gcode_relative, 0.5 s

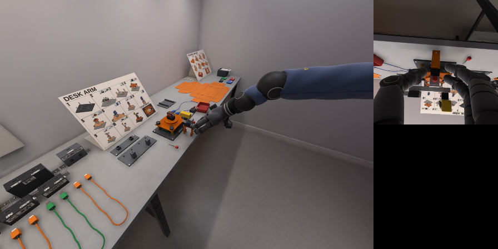R 658 -33 875, 32 63 -71, -89 45 -1, 39, tips 0 -32 177, 15 30 178, -15 30 179. Base. Head 3 38. Camera 141 -2 1283, 78 4 -62, 5 -100 0

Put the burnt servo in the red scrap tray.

G91 G1 X-1.0 Y-0.9 Z100.3 A-14.0 B7.2 C-1.5 S39.2
M100 (base) 0.0 0.1 0.0
